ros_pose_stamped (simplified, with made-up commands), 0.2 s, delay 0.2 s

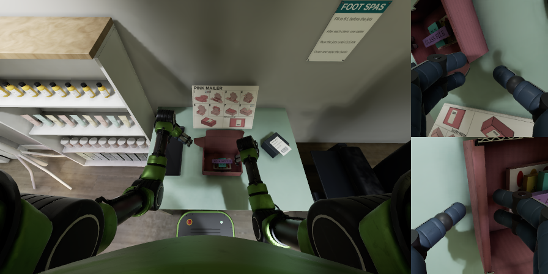R 446 -214 67, 0 21 -98, 2 98 21, 28, tips 0 -23 145, 12 22 146, -12 22 146. L 533 109 152, -22 -54 -81, 44 69 -58, 28, tips 0 23 145, 12 -22 146, -12 -22 147. Base. Head 0 60. Camera 100 1 976, 50 0 -87, 0 -100 0
right_pose: {position: {x: 0.4460, y: -0.2137, z: 0.0672}, orientation: {x: 0.010, y: 0.995, z: 0.104, w: 0.000}}
right_gripper: {position: 0.0277}
right_thumb: {thumb_x: 0.0000, thumb_y: -0.0229, thumb_z: 0.1451}
right_index: {index_x: 0.0115, index_y: 0.0218, index_z: 0.1465}
right_middle: {middle_x: -0.0115, middle_y: 0.0221, middle_z: 0.1461}
left_pose: {position: {x: 0.5333, y: 0.1089, z: 0.1519}, orientation: {x: -0.252, y: -0.917, z: 0.306, w: 0.034}}
left_gripper: {position: 0.0276}
left_thumb: {thumb_x: 0.0000, thumb_y: 0.0229, thumb_z: 0.1450}
left_index: {index_x: 0.0115, index_y: -0.0215, index_z: 0.1463}
left_middle: {middle_x: -0.0115, middle_y: -0.0220, middle_z: 0.1465}
base: {forward: 0.0000, left: 0.0000, turn_left: 0.000}
head: {pan: 0.001, tilt: 1.047}

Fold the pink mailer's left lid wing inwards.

right_pose: {position: {x: 0.4460, y: -0.2138, z: 0.0483}, orientation: {x: 0.010, y: 0.994, z: 0.104, w: 0.001}}
right_gripper: {position: 0.0275}
right_thumb: {thumb_x: 0.0000, thumb_y: -0.0231, thumb_z: 0.1450}
right_index: {index_x: 0.0115, index_y: 0.0216, index_z: 0.1465}
right_middle: {middle_x: -0.0115, middle_y: 0.0215, middle_z: 0.1461}
left_pose: {position: {x: 0.5825, y: 0.1113, z: 0.1317}, orientation: {x: -0.123, y: -0.925, z: 0.356, w: 0.047}}
left_gripper: {position: 0.0279}
left_thumb: {thumb_x: 0.0000, thumb_y: 0.0231, thumb_z: 0.1450}
left_index: {index_x: 0.0115, index_y: -0.0217, index_z: 0.1463}
left_middle: {middle_x: -0.0115, middle_y: -0.0222, middle_z: 0.1465}
base: {forward: 0.0001, left: 0.0001, turn_left: 0.000}
